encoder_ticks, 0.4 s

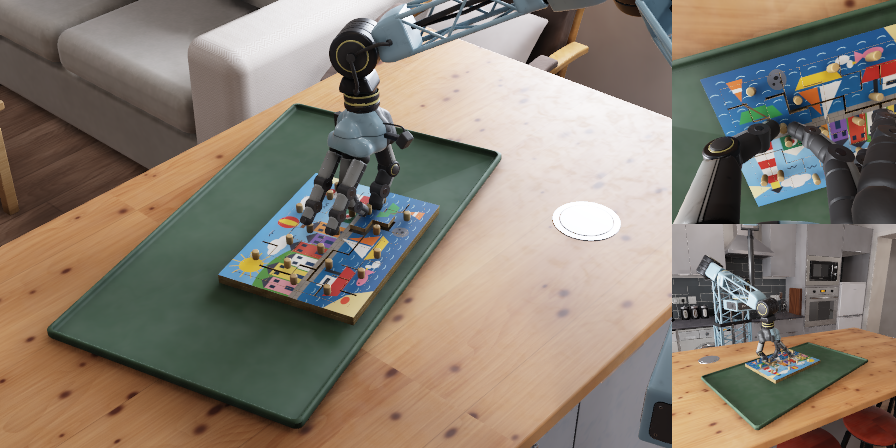R joints 57 75 60 81 120 -69 121, 745 -291 61, -11 11 -99, 34 94 7, 9, tips 0 -18 176, 30 116 164, 0 14 178, -30 116 164. Torso joints 728. Base. Camera 73 1161 1160, 37 -73 -58, -90 -44 -3
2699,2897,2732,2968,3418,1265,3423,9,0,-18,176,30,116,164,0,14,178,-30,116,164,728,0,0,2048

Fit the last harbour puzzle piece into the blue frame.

2698,2902,2727,2966,3416,1270,3428,0,0,-16,175,30,116,164,0,12,177,-30,119,162,728,0,0,2048
